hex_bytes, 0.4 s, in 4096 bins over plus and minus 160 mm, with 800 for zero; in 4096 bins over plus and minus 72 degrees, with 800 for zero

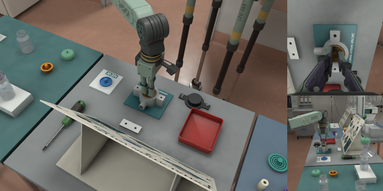R 32 673 580, 0 100 0, 47 0 88, 12. Camera 734, 1 77 63, 100 -2 0

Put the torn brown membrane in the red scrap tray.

7FF8017A5800800800F13
